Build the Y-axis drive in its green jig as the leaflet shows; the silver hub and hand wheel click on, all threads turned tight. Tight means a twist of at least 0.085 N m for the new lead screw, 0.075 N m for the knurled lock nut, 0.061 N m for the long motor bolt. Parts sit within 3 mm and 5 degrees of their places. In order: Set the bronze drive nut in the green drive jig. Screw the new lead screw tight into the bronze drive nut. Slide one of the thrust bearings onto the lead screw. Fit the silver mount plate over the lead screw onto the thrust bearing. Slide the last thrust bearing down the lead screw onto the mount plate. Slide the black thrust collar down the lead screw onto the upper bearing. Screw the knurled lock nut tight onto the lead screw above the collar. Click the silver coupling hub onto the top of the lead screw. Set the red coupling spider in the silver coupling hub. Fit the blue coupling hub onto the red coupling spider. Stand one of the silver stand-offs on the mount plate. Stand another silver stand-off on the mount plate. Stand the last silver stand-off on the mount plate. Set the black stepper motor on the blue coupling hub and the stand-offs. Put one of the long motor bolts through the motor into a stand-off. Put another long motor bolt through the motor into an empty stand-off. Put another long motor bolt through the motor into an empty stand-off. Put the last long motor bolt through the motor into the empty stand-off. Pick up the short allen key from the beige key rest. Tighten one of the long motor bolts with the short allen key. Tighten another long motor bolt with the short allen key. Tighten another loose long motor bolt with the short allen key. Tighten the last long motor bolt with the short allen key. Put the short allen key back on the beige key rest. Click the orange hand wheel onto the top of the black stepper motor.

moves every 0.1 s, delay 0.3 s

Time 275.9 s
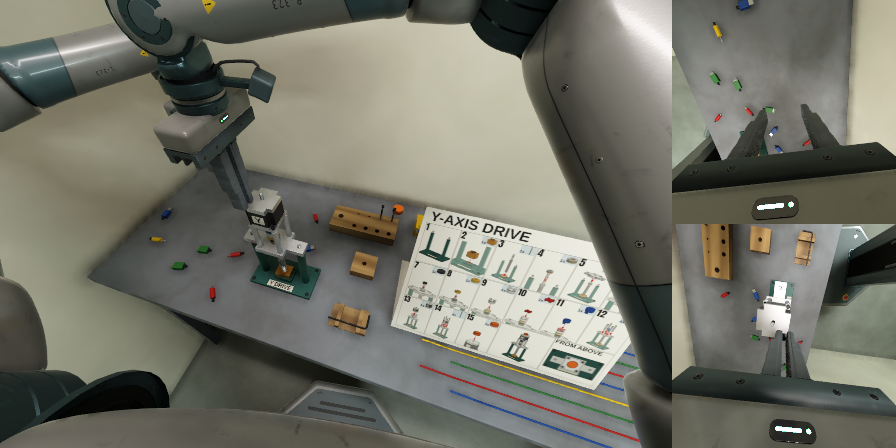C550 R459576329500600501469501405007e544499320 L426596387500600500531500595060e370534322 E509550

R501491499
R502482500
R508473503
R517469508500500500506
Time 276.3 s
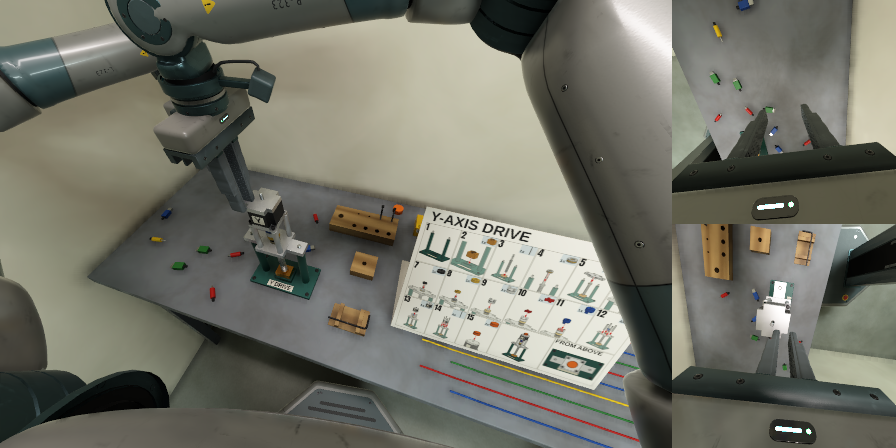C550 R459576329500600501469501405016e544499320 L426596387500600500531500595060e370534322 E509550

R533476519
R547487528
R559498536
R564505539
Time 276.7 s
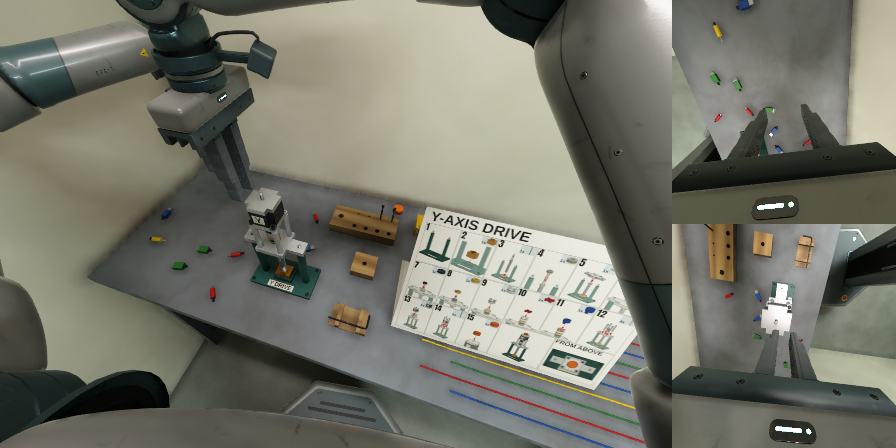C550 R461568330500600501469501405022e546496319 L426596387500600500531500595060e371534322 E509550

R564514539
R562523538
R558534535
R555543533e540529506
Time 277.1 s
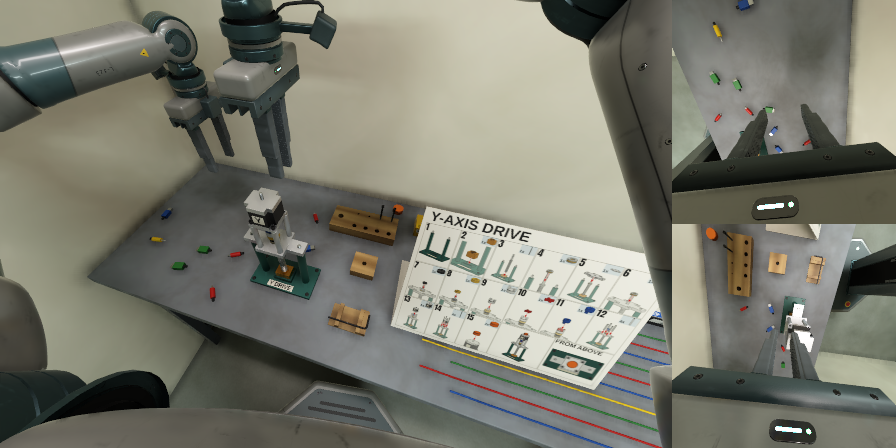C550 R479566341500600500469500405022e562497320 L426596387500600500531500595060e370534322 E509550

R552549531
R550551530
R549552530
R549552530
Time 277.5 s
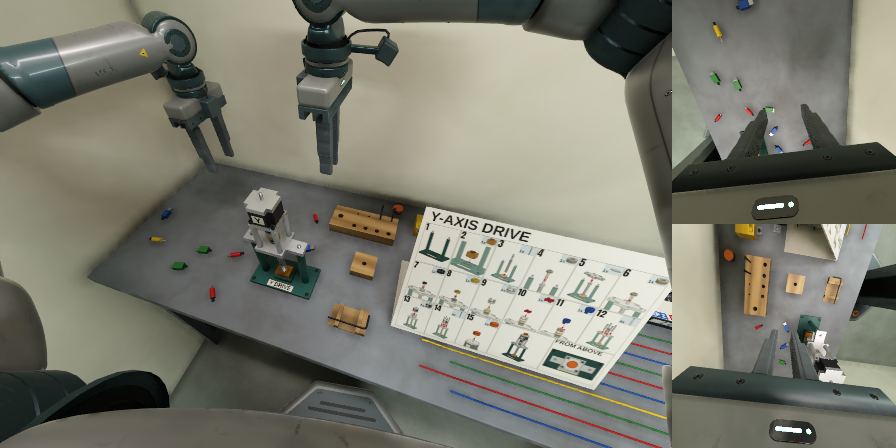C550 R499576354500600500469500405022e579506323 L426596386500600500531500595060e370534322 E509550

R549552530
R549552529
R544551527
R538550522
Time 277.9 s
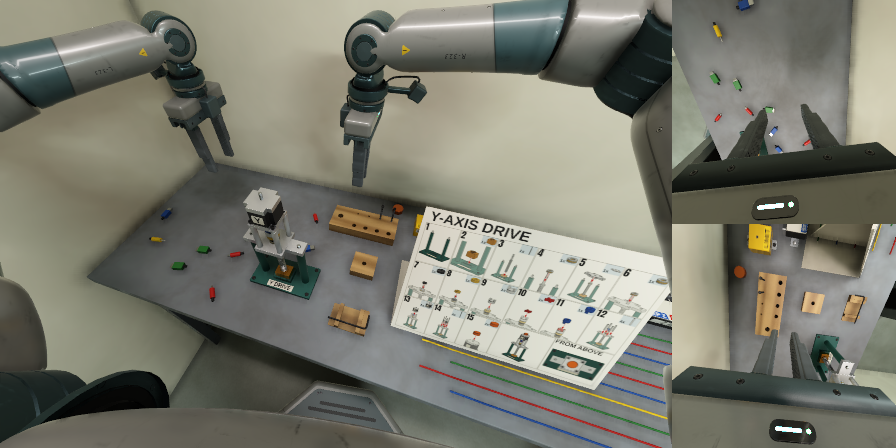C550 R516595365500600500469500405022e590518324 L426596386500600500531500595060e370534322 E509550

R526541515e507527502
R514531507e502519502
R505517502e498509502
hold
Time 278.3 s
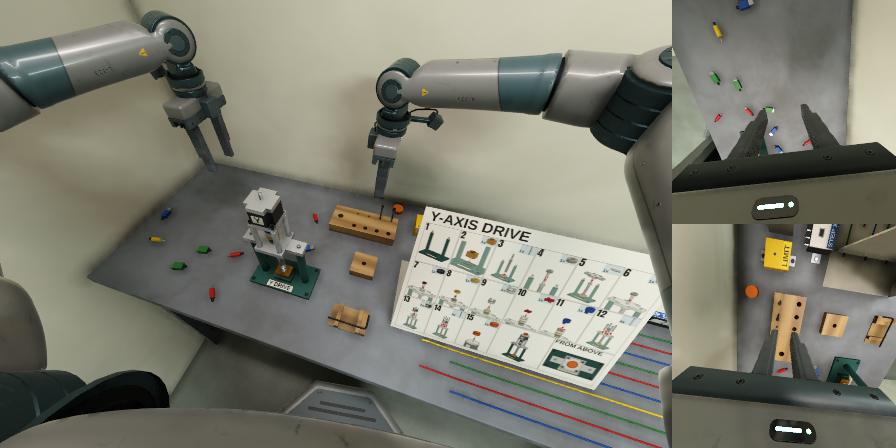C550 R531613375500600500469500405022e598530324 L426596386500600500531500595060e370534322 E509550

hold
hold
R501499499
hold
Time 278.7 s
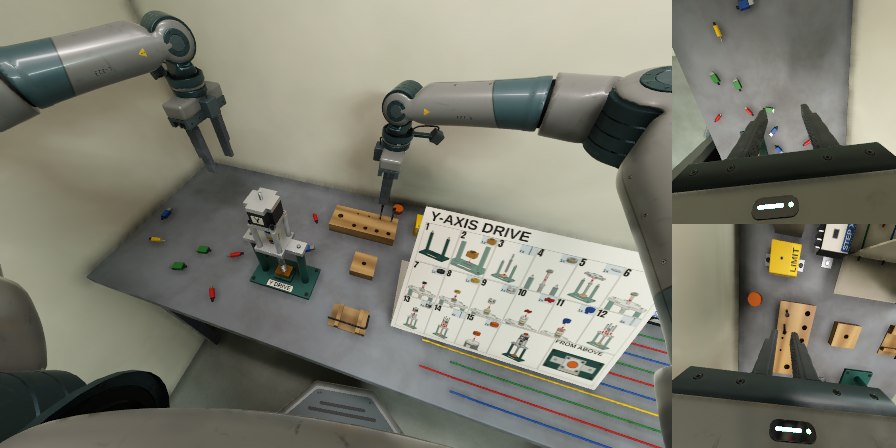C550 R535621377500600500470500405022e599534324 L426596386500600500531500595060e370534322 E509550

R501504499
R501511498
R501518498
R501520498
R501517499
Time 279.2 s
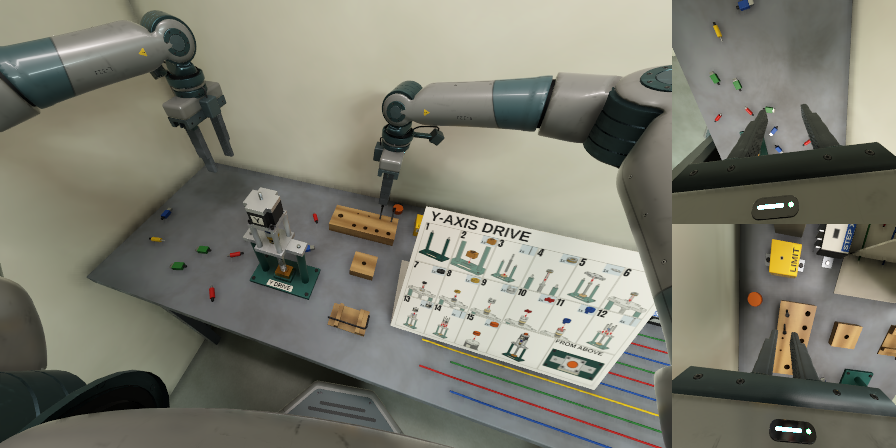C550 R535621377500600500469500405022e599534324 L426596386500600500531500595060e370534322 E509550

hold
R500503499
hold
R500500498500500500484
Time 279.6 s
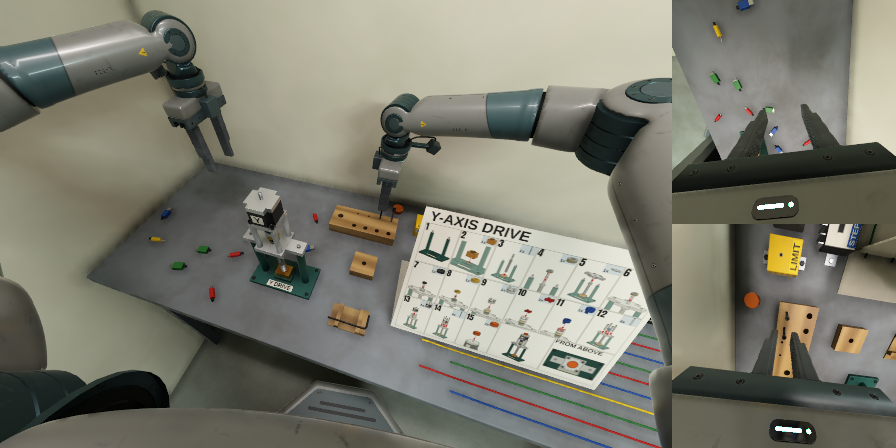C550 R535628377500600500469500405022e599538325 L426596386500600500531500595060e370534322 E509550

hold
hold
hold
hold
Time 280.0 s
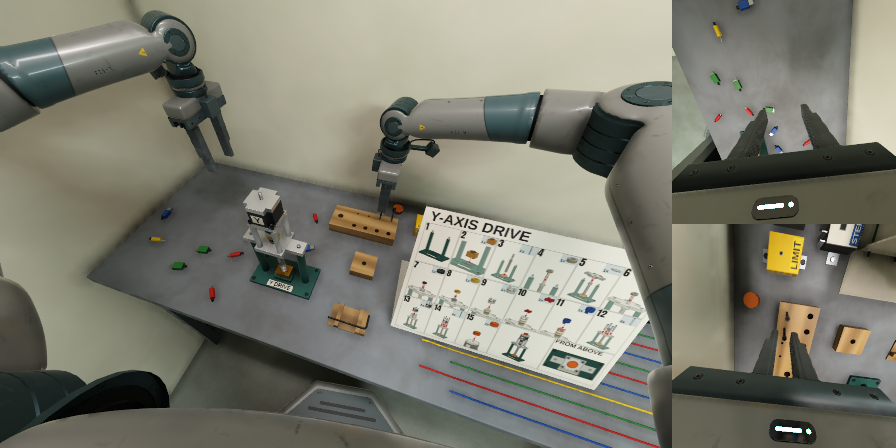C550 R535629377500600500469500405008e599539325 L426596386500600500531500595060e370534322 E509550

hold
R501491499
R501481499
R501462499
R500446498
R499432498
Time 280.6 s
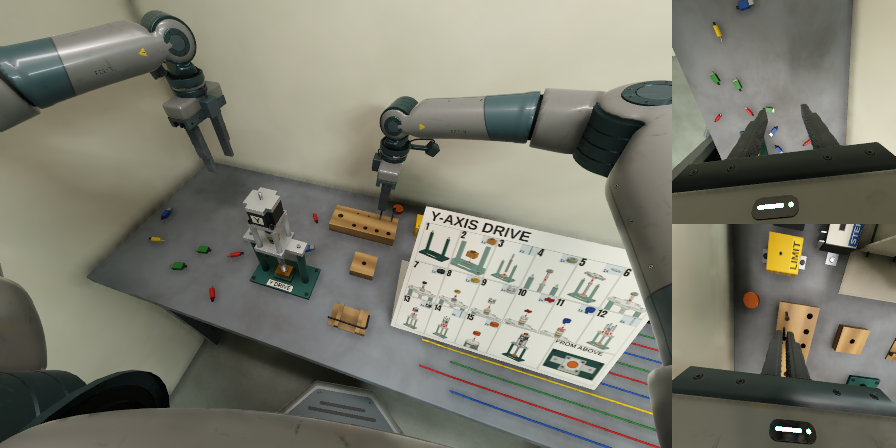C550 R535628377500600500469500405007e599538325 L426596386500600500531500595060e370534322 E509550

R498426497
R498423497e495460493
R497423497e491459493
R497422496499500500500
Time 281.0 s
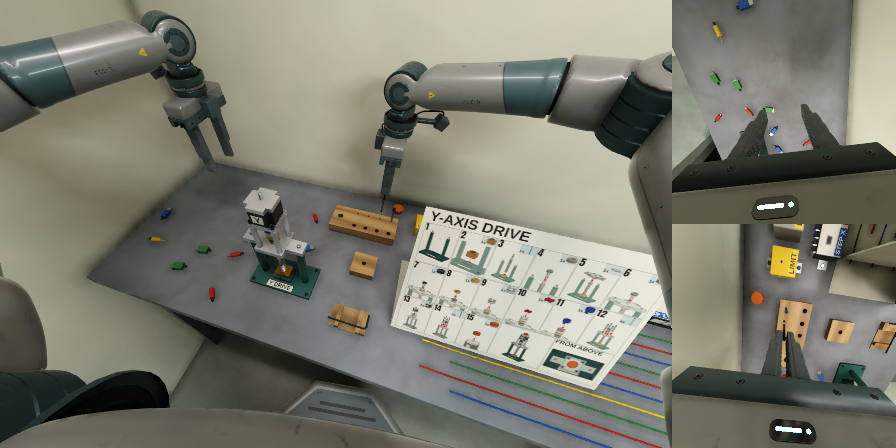C550 R534609377500600501469501405007e600530323 L426596386500600500531500595060e370534322 E509550

R497422496
R497422496
R495424496
R488427492
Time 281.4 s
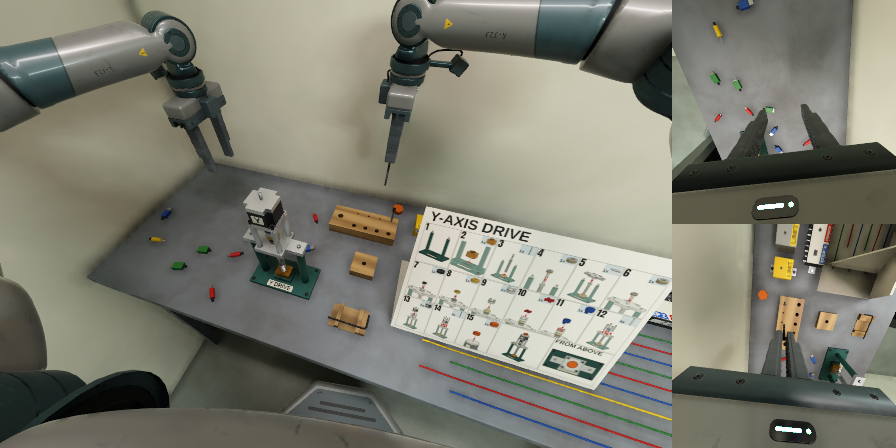C550 R533586376500600500469500405007e598515320 L426596386500600500531500595060e370534322 E509550

R479433487
R463447479e467470495
R450464472e463475497
R440481467e461481499
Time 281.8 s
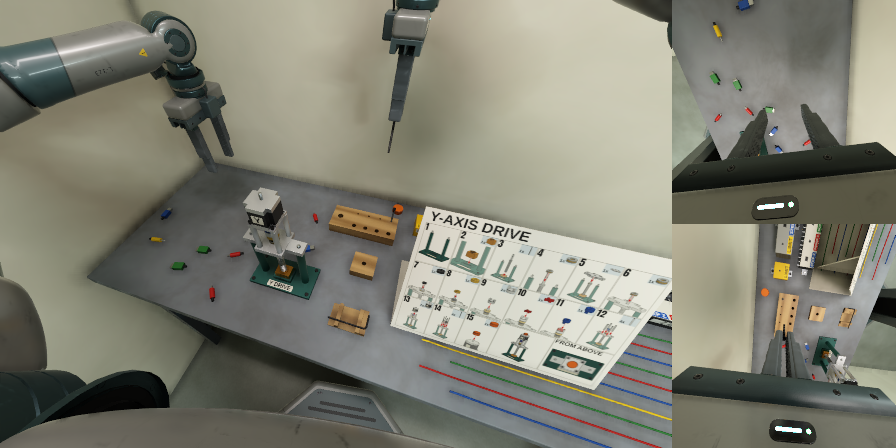C550 R530557375500600500469500405007e593503317 L426596386500600500531500595060e370534322 E509550

R435492464
R433497464
R433499463
R433499463
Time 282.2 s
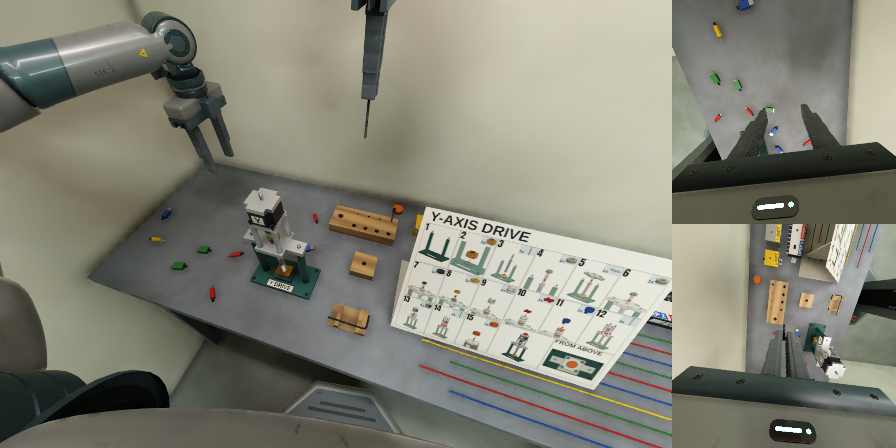C550 R516546367500600500469500405007e582493316 L426596386500600500531500595060e370534322 E509550

R433499463
R434499463
R436500464
R446505469
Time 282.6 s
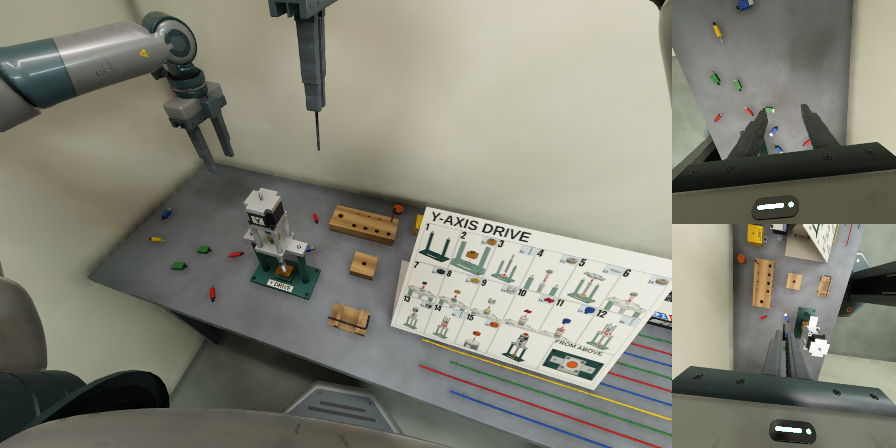C550 R492545355501600500469500405007e567489316 L426596386500600500531500595060e370534322 E509550

R458512476
R475518485
R488519492
R497514497
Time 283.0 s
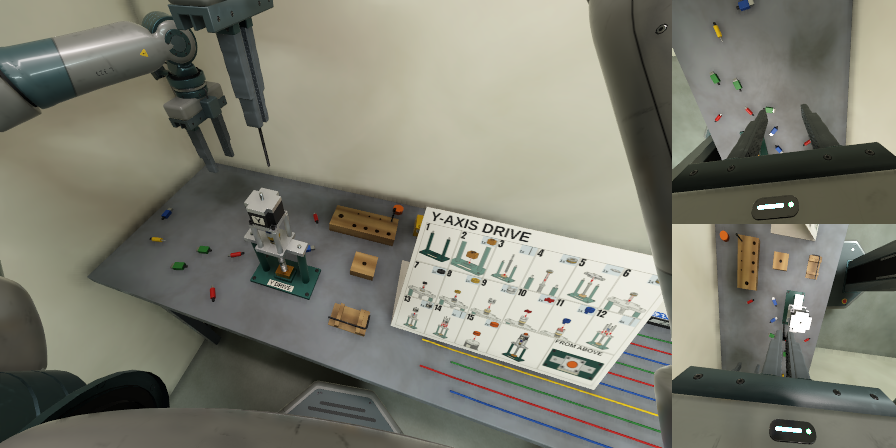C550 R468546343501600500469500405007e549488314 L426596387500600500531500595060e370534322 E509550

hold
hold
hold
hold
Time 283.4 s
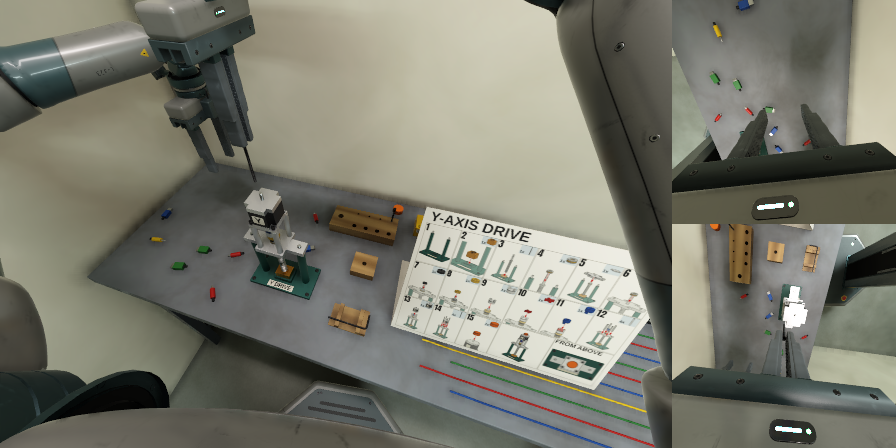C550 R463552340500600500469500405007e544490315 L426596387500600500531500595060e370534322 E509550

hold
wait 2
R502499498e499499499
hold
hold
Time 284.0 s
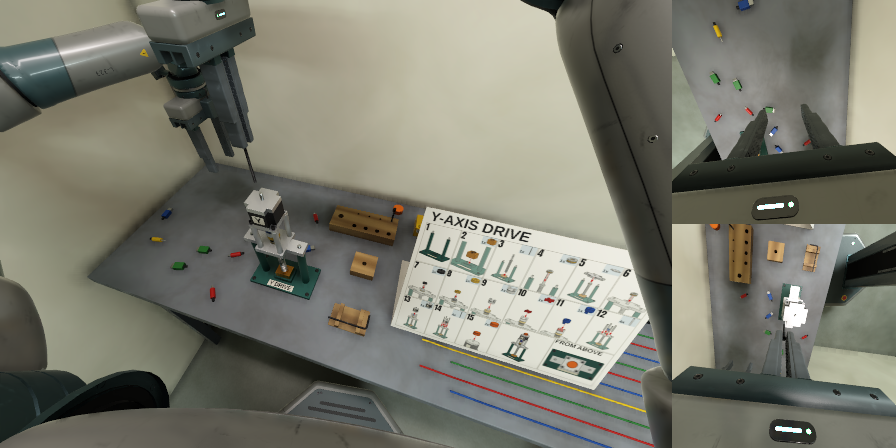C550 R463552340500600500469500405007e544490315 L426596387500600500531500595060e370534322 E509550

hold
R501505498501500500500
R500513497
R500525497
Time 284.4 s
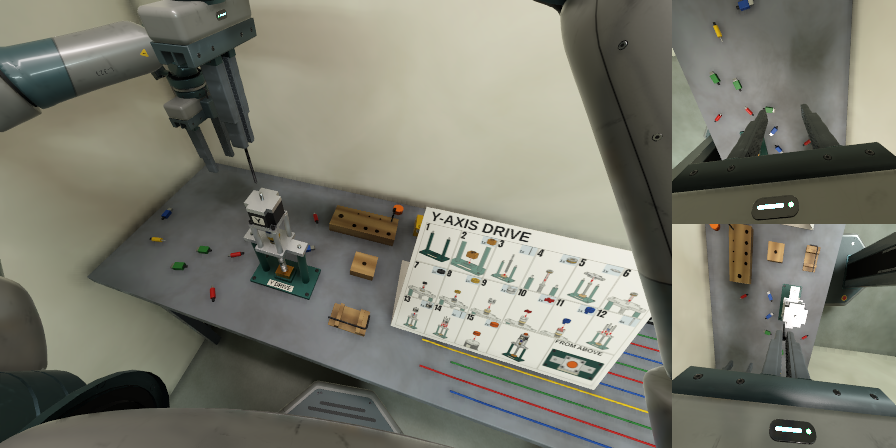C550 R463552340500600500469500405007e545490315 L426596387500600500531500595060e370534322 E509550

R500533498
R501533499
R501528499
R501516498
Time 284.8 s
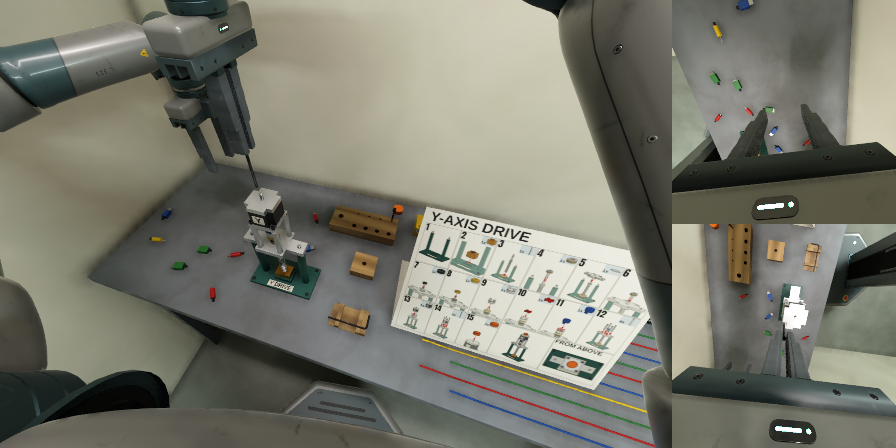C550 R463555340500600500469500405007e545491316 L426596387500600500531500595060e370534322 E509550

R501508498
R501503498
R501503499
R501503499
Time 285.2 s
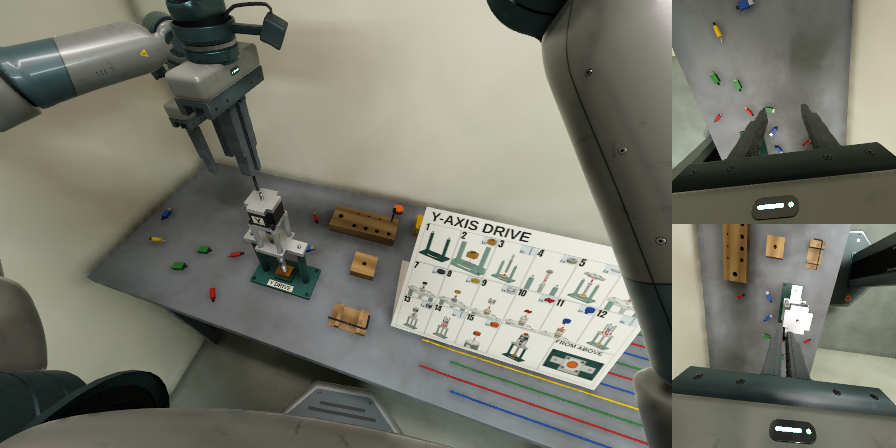C550 R463567340500600500469500405007e545495318 L426596386500600500531500595060e370534322 E509550

R501503499
hold
hold
hold
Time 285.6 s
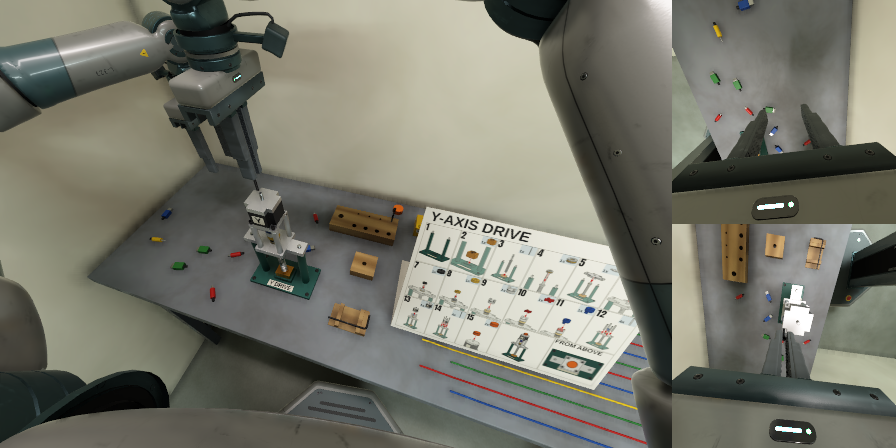C550 R463568340500600500469500405007e546496319 L426596387500600500531500595060e370534322 E509550

R501502498
R501504499
hold
R501501499
hold
